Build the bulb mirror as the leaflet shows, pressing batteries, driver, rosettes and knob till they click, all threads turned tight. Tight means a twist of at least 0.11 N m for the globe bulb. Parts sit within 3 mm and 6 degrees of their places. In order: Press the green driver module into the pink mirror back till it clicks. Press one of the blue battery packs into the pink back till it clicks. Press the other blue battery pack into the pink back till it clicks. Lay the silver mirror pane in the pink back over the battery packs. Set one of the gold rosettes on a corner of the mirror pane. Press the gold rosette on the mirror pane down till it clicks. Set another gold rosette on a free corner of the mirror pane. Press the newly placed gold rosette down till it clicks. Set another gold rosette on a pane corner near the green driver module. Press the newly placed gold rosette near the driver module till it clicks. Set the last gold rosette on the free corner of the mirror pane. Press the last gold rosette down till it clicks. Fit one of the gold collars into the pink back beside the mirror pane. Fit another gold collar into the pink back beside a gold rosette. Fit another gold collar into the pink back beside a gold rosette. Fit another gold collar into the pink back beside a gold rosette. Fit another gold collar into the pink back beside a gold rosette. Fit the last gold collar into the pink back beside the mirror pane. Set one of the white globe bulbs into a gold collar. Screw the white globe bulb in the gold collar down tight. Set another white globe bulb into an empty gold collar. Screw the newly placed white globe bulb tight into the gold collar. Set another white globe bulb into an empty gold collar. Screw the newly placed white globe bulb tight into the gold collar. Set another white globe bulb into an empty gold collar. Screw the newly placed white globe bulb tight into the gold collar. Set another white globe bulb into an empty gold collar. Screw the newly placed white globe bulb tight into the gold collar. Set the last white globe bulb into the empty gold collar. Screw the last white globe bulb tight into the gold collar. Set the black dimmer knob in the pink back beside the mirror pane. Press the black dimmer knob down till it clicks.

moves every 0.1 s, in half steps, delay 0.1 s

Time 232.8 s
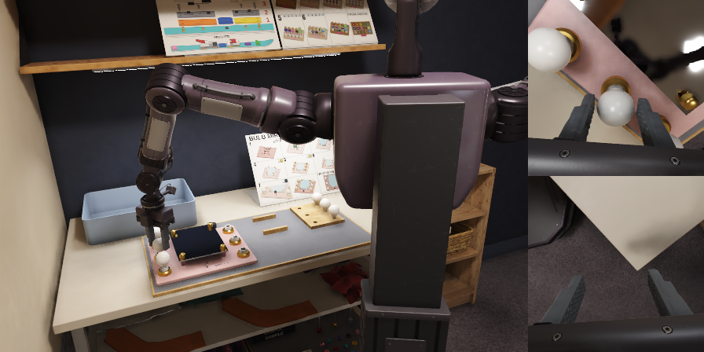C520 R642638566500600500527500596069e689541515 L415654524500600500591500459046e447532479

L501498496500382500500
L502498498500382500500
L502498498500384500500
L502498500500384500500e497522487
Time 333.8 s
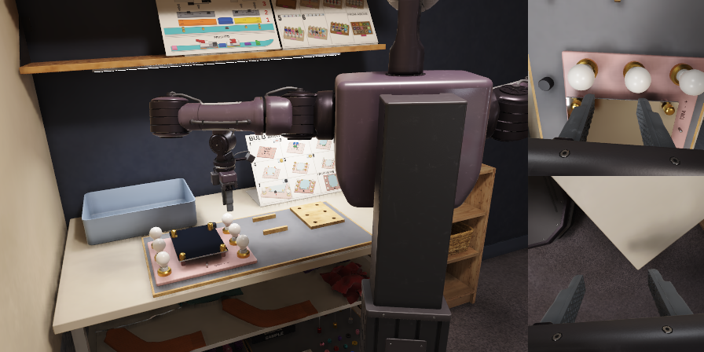C520 R642638565500600500527500596069e689541516 L464636555500600500540500408045e445548485

L437506601500410500497
L439518593502412502500
L454544572502432502500
L475582540502462502500
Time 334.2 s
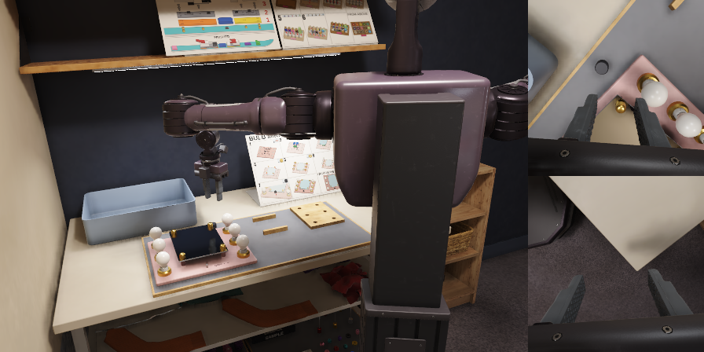C520 R642638566500600500527500596069e689540516 L451639577501600500588499453040e447552504

L489592514502484502500
L496572501e512516527
L498540498
L501514496
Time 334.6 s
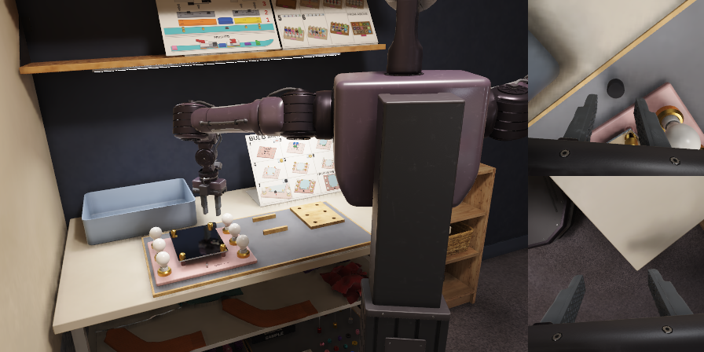C520 R642638566500600500527500596069e689540515 L448656581500600500593499463040e451557513

hold
hold
hold
L502516498
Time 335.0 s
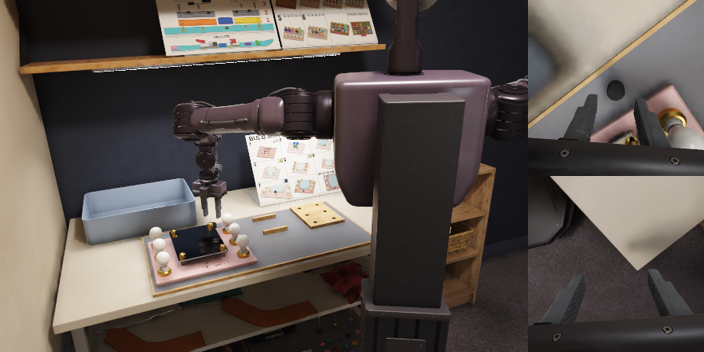C520 R642638566500600500527500596069e689540515 L448657581500600500593500463040e451557513

L502536498
L500542498
L500536498
L502522498
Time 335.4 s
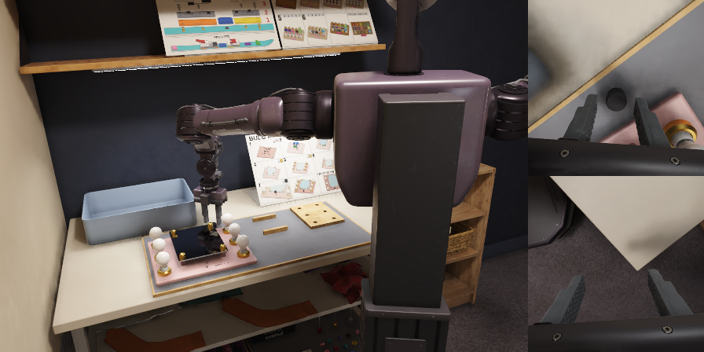C520 R642638566500600500527500596069e689540516 L448665581500600500593500463040e453559515

L503510497500500500460
hold
hold
hold
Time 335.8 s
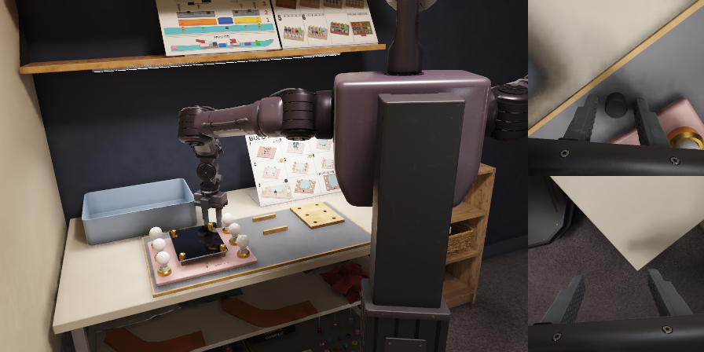C520 R642638566500600500527500596069e689540515 L448667581500600500593500463039e453561516

hold
hold
L502494498
L502478498
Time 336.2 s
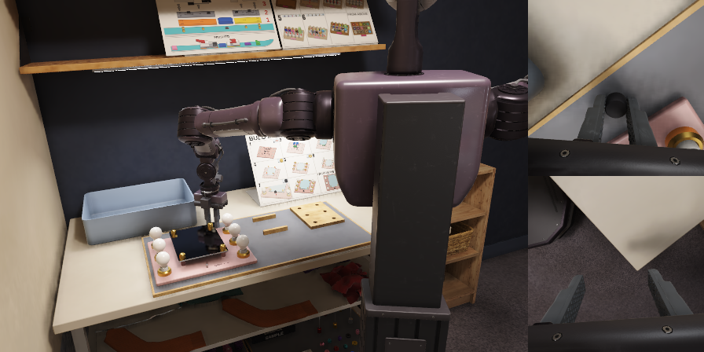C520 R642638566500600500527500596069e689540515 L448667581500600500593500463023e453561516

L501454496
L501424484500496500500
L503406466500490500500
L506426428500482500500
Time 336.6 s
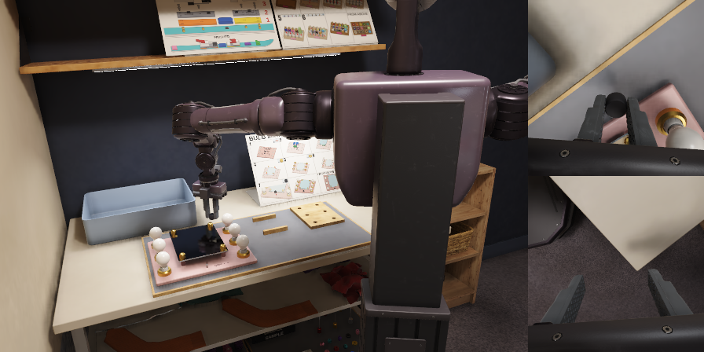C520 R642638566500600500527500596069e689540515 L448655579500600500594500465023e451557512

L507460395500474500500
L508484379500468500500
L509496375498466500500e487472401
L508500377498466498500e497476401
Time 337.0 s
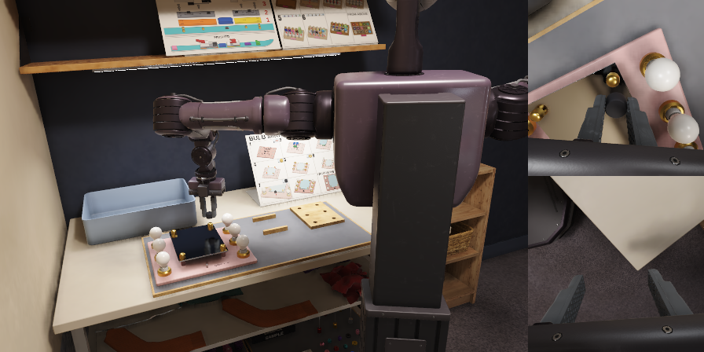C520 R642638565500600500527500596069e689540515 L449647556499600500599501486023e445549491

L510500377500466498500
L510500377500468500500
L508500377500468500500
L508502381500468500500e531470402
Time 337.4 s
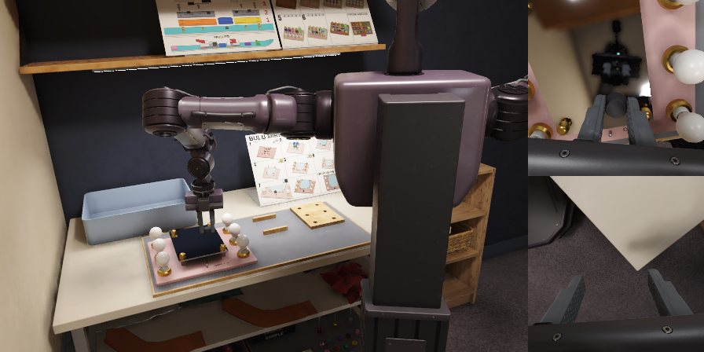C520 R642638566500600500527500596069e689540516 L451647529500600500599500511023e446542468

L508510389500470500500e534478417
L506524428500480500500e520492455
L501532466498492500500e501502496
L500522490
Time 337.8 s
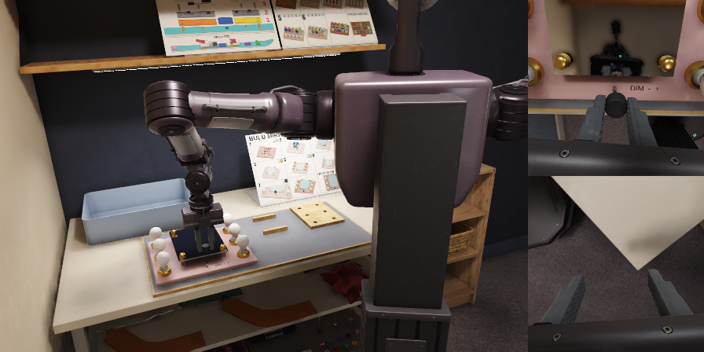C520 R642638565500600500527500596069e689540516 L453651510500600500596500530023e453537451

L500508498
hold
hold
hold
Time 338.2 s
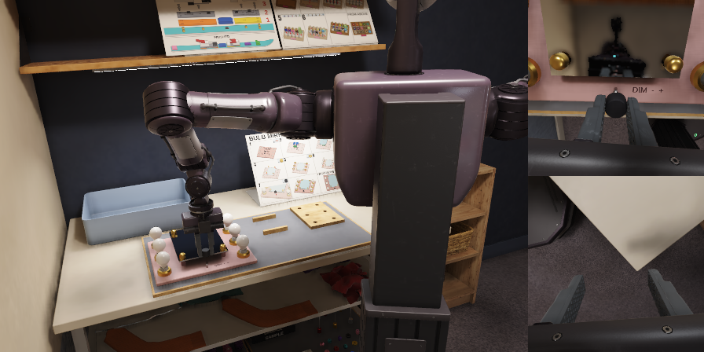C520 R642638566500600500527500596069e689540516 L452654510500600500596500530023e452537452

hold
L500508498500522500500
L500518498500542500500
L502526498500540500500
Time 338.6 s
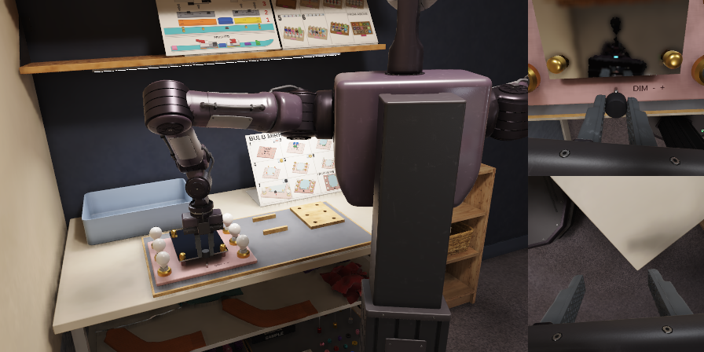C520 R642638566500600500527500596069e689540516 L452655509500600499598500518023e452537453

L502530498502528500500
L501524496502504500500e494510511
L500512498500482500500e497514503
L502504498500458500500e498514498
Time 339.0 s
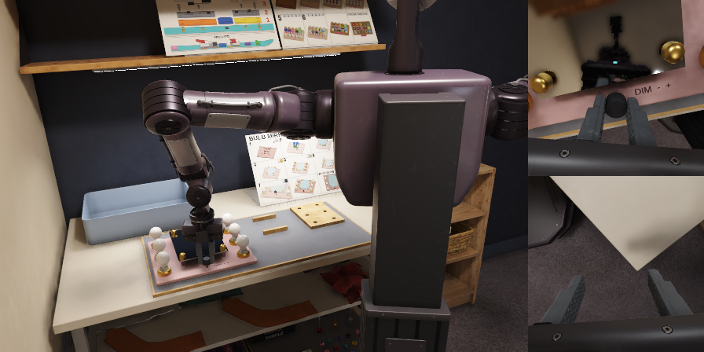C520 R642638566500600500527500596069e689540516 L452661509500600500600500506023e450537457

L503504497500442500500
L500504498500436500500
L500506498500440500500e501518494
L502506498500464500500
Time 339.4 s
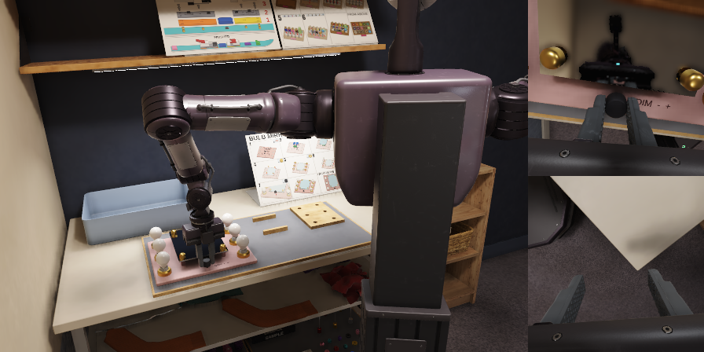C520 R642638566500600500527500596069e689540516 L452662509500600500588500547023e450540456

L502504498500488500500
L500504498
L500506498
hold
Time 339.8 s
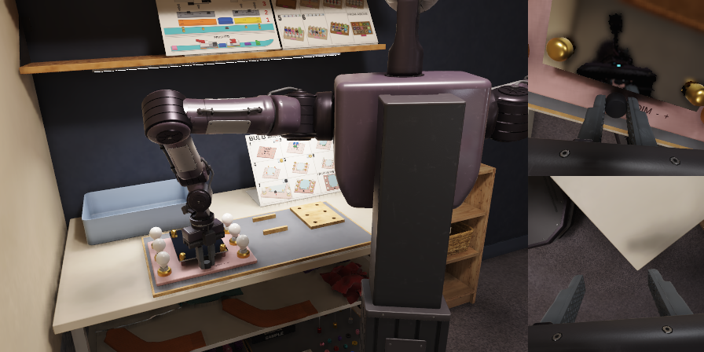C520 R642638566500600500527500596069e689541516 L452663509500600500582500557023e450542456

hold
L502502498500500500510
L502502498500500500509
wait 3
L500500498
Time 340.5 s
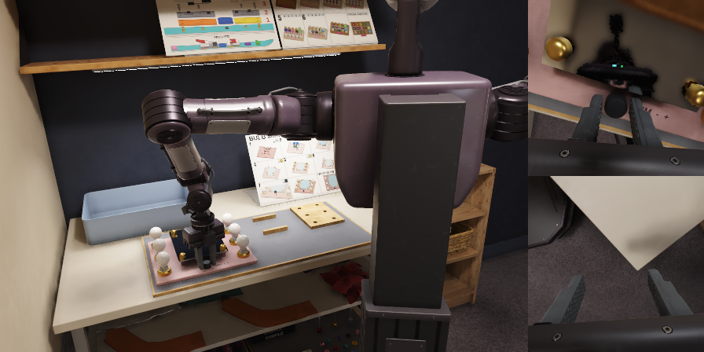C520 R642638566500600500527500596069e689541516 L453664509500600500582500557032e450542456

L500488498
L504470499
L513468505
L524484513
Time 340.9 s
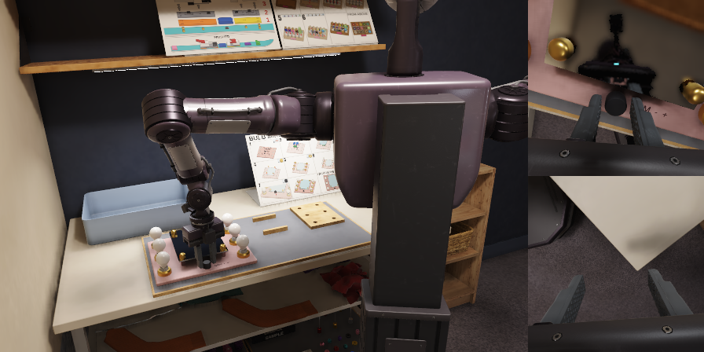C520 R642638566500600500527500596069e689541516 L453661510500600500582500557032e451541455

L525500516
L512508509
L504510501
L501510496
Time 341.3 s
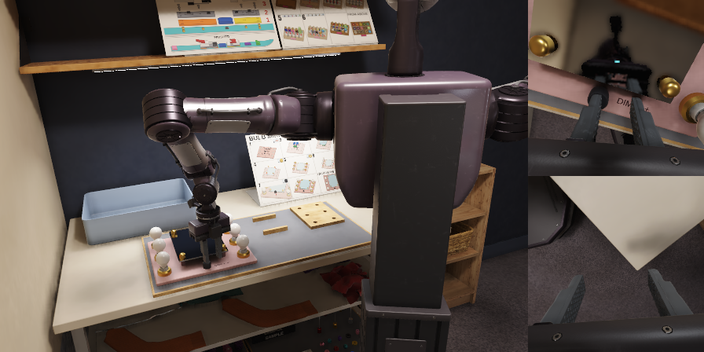C520 R642638566500600500527500596069e689541516 L457660512500600500582500557032e450541457

L501516496
L501520496
L501524496
L501530496
